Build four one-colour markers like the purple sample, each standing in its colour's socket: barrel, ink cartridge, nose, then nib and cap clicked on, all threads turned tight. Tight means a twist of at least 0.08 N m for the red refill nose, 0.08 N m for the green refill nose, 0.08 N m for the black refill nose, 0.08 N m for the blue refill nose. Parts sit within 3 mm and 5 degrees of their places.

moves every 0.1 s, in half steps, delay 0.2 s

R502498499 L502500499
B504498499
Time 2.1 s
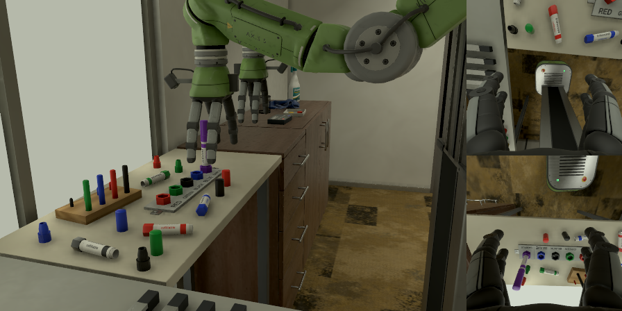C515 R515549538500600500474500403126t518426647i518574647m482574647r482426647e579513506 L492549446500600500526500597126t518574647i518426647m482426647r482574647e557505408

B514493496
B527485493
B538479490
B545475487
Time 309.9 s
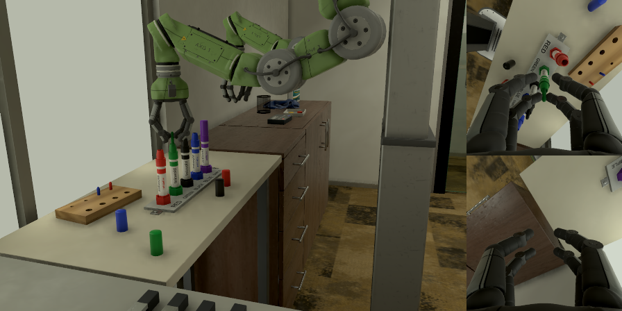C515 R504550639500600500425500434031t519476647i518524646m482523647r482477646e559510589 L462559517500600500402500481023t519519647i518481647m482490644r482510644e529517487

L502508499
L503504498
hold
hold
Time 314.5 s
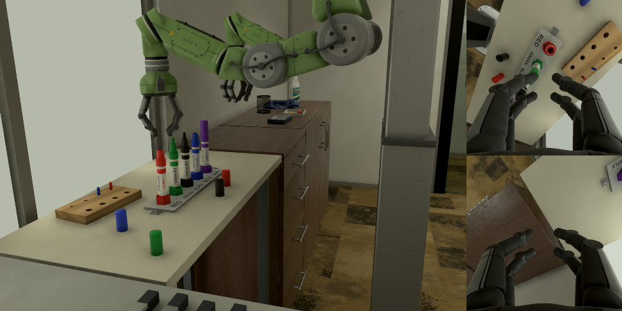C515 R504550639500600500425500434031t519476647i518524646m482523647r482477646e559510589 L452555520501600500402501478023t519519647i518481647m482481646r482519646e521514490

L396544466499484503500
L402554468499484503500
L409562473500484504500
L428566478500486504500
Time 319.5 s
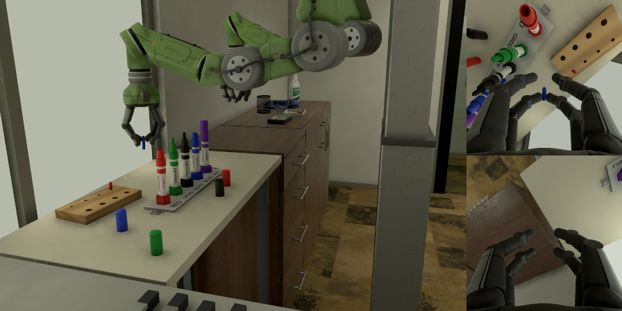C515 R504550639500600500424500434031t519476647i518524646m482523647r482477646e559510589 L443561530499600500405499469022t519519647i518481647m482490644r482510644e510516496

L592460561501512497500
L586470558501510497500
L571486549501508497500
L555500537501506497500
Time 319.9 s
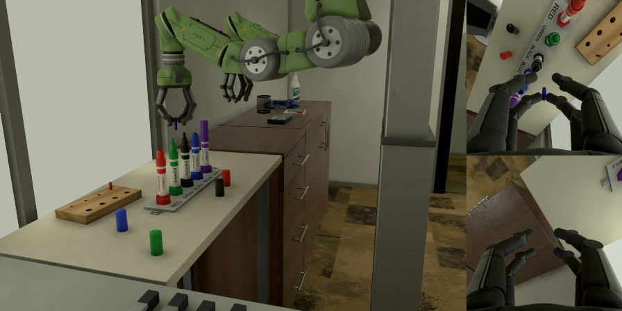C515 R504550639500600500425500434031t519476647i518524646m482523647r482477646e559510589 L463551544499600500403499478022t519519647i518481647m482490644r482510644e521511497

L533514520
L513522506
L504518500
L502510499
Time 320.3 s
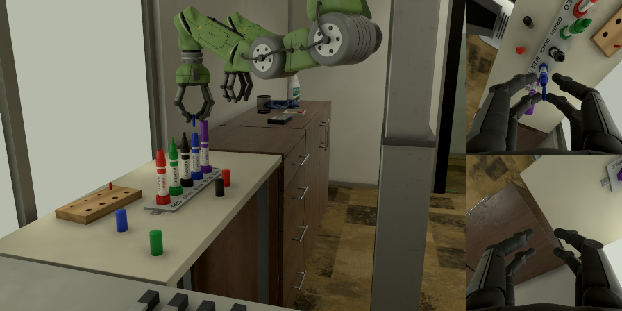C515 R504550639500600500425500434031t519476647i518524646m482523647r482477646e559510589 L473552551499600500402499481022t519519647i518481647m482490644r482510644e526510498

hold
hold
hold
hold
L501500497
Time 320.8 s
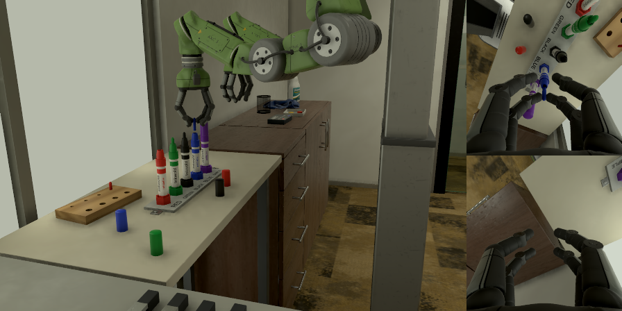C515 R504550639500600500425500434031t519476647i518524646m482523647r482477646e559510589 L473555551500600500402500481022t519519647i518481647m482490644r482510644e526511498

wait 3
L502506496
L502512496499500498500
L501516497
L501516497
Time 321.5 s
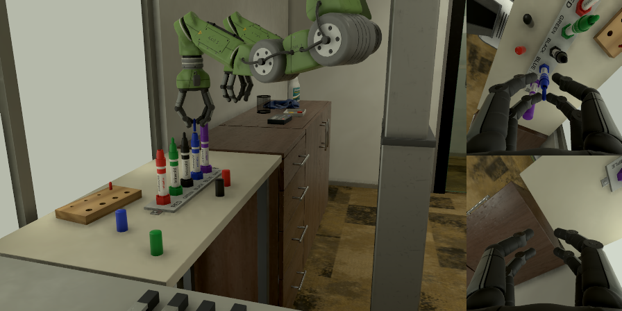C515 R504550639500600500425500434031t519476647i518524646m482523647r482477646e559510589 L473556551500600500402500481022t519519647i518481647m482490644r482510644e526512498

L501516497
L502518496
L502514499
L502508499
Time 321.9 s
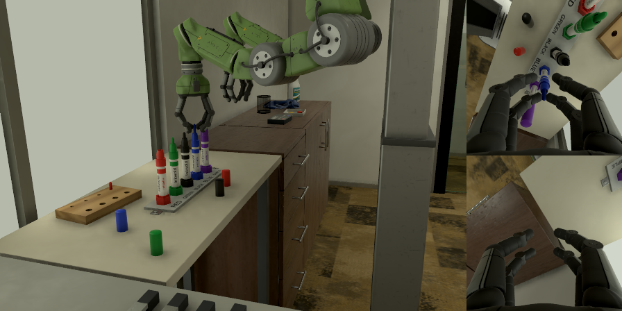C515 R504550639500600500425500434031t519476647i518524646m482523647r482477646e559510589 L473560550501600500402501481022t519519647i518481647m482490644r482510644e526514498

hold
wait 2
Li500499500m500498500r500502500
hold
Lm500498500r500502500
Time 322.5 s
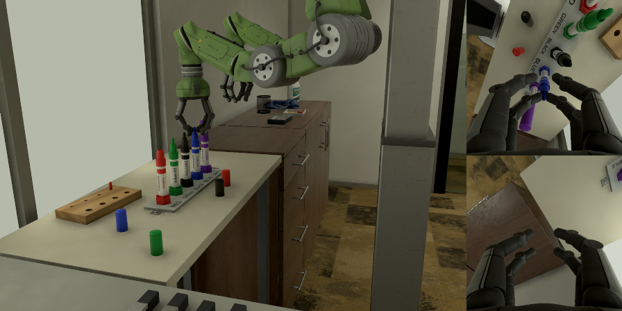C515 R504550639500600500425500434031t519476647i518524646m482523647r482477646e559510589 L473561551501600500402501481022t519519647i518481647m482490644r482510644e526515498

Lm500498500r500502500
Lm500497500r500503500
Lm500496501r500505501
Lm500494502r500506502
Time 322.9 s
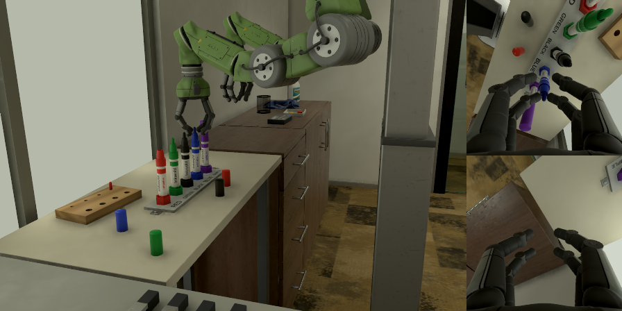C515 R504550639500600500425500434031t519476647i518524646m482523647r482477646e559510589 L473561551501600500402501481023t519519647i518480647m482487644r482513644e526515498

Lr500504502
hold
Lm500498501r500501501
hold
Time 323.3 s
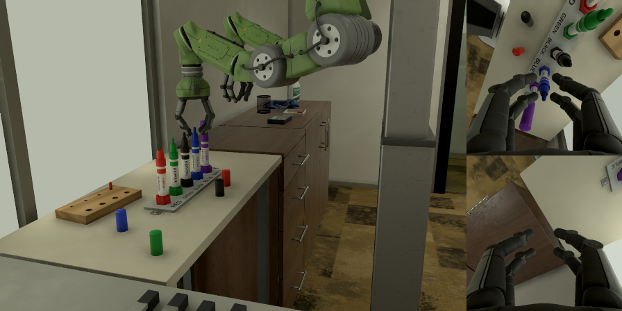C515 R504550639500600500425500434031t519476647i518524646m482523647r482477646e559510589 L473561551501600500402501481023t519519647i518480647m482481646r482519646e526515498

hold
L500510507i500501500
L498520515
L497528518
L498538515501500502500
L501554509
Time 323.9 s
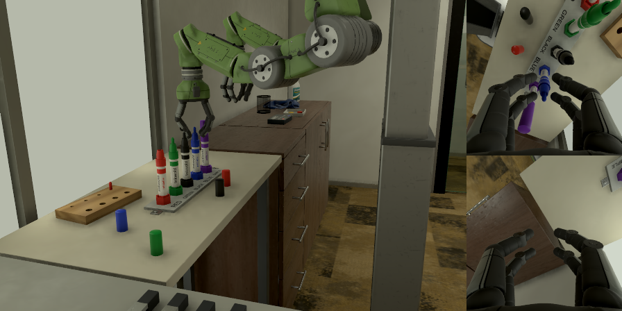C515 R504550639500600500425500434031t519476647i518524646m482523647r482477646e559510589 L473563552501600500402501481023t519519647i518481647m482481647r482519646e525516499

L501568502
L502562499
Re498498501 L502550496e503528498
L501538497
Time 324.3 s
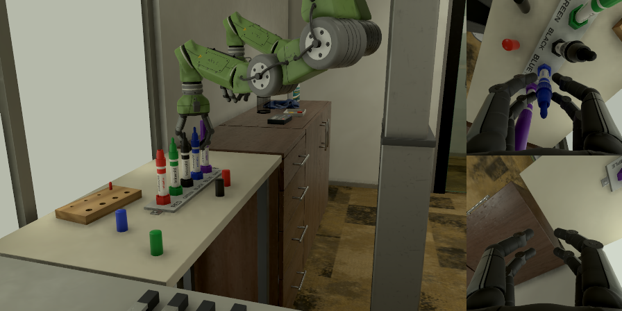C515 R504550639500600500425500434031t519476647i518524646m482523647r482477646e559510589 L472575555500600500402500481023t519519647i518481647m482481647r482519646e525521500

L501530497
L502526496
L504532495
L506534494
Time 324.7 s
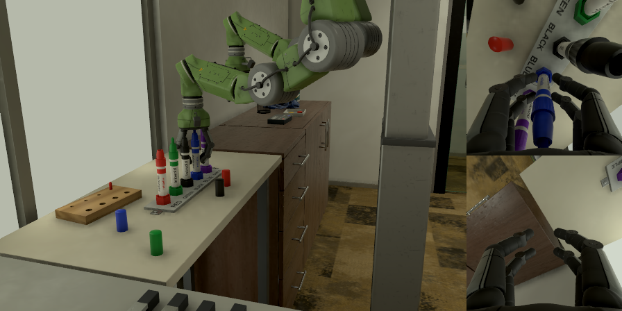C515 R504550639500600500425500434031t519476647i518524646m482523647r482477646e559510589 L472583555500600500402500481023t519519647i518481647m482481647r482519646e525525500

hold
hold
L505520492
L507502491
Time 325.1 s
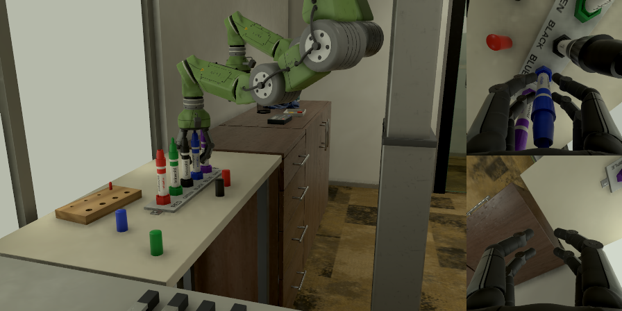C515 R504550639500600500425500434031t519476647i518524646m482523647r482477646e559510589 L472583556499600502402499481023t519519647i518481647m482481647r482519646e525525500

L503466493
L502426496
L503398498
L505394497
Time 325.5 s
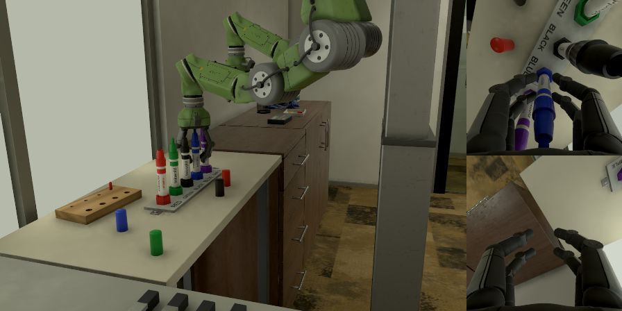C515 R504550639500600500424500434031t519476647i518524646m482523647r482477646e559510589 L472581555500600500402500481023t519519647i518481647m482481647r482519646e525524499

L501410495
L493434492
L473456481499496498500
L449474465499490498500
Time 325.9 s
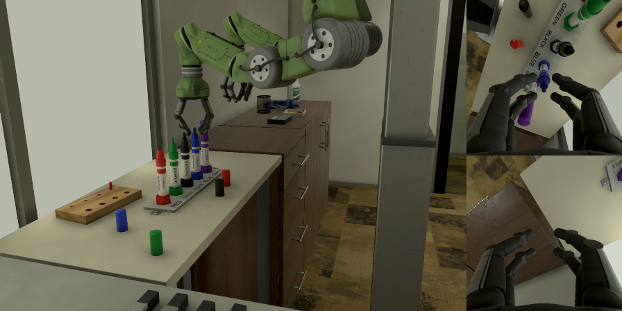C515 R504550639500600500424500434031t519476647i518524646m482523647r482477646e559510589 L472560555499600500402500481023t519519647i518481647m482481647r482519646e524515500

L426490446500482500500
L412504434500478500500
L405514431500474500500
L402520430499472503500
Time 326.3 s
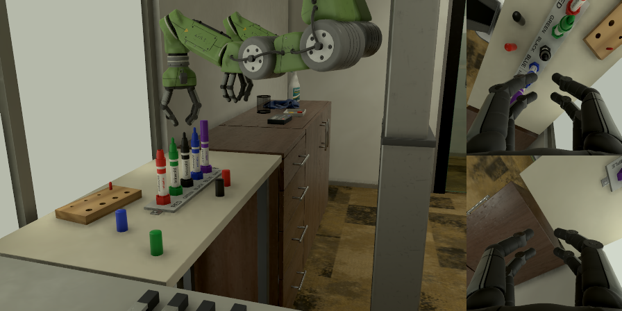C515 R504550639500600500425500434031t519476647i518524646m482523647r482477646e559510589 L461554548500600500404500474023t519519647i518481647m482481647r482519646e519510500

L402528430499474503500
L406536433499474503500
L415550439499474503500
L426562446499476503500
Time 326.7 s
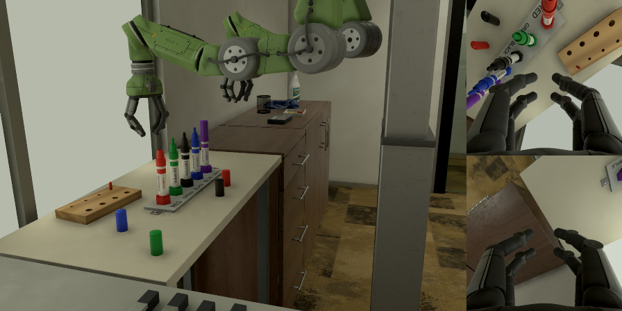C515 R504550639500600500425500434031t519476647i518524646m482523647r482477646e559510589 L440558533501600500411501455023t519519647i518481647m482481647r482519646e507510499

L443572459499478503500
L462574471500482504500
L479562485500488504500
L493546492499494503500
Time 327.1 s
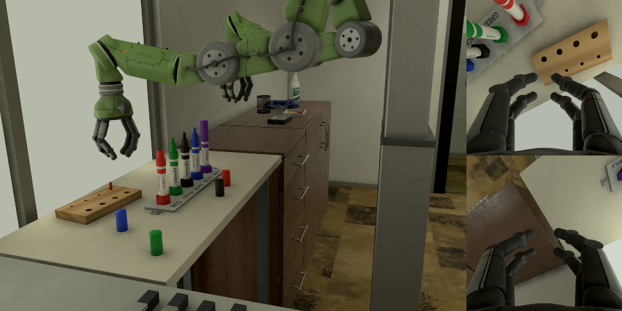C515 R504550639500600500425500434031t519476647i518524646m482523647r482477646e559510589 L423572521502600500420501440022t519519647i518481647m482481647r482519646e495512497

L501530497499496503500
L502518499
hold
L500500500
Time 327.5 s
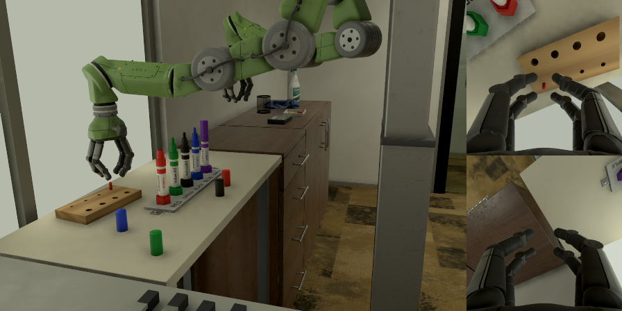C515 R504550639500600500425500434031t519476647i518524646m482523647r482477646e559510589 L420583519501600500424500435022t519519647i518481647m482481647r482519646e493516496

hold
hold
hold
L502512499
L501526502
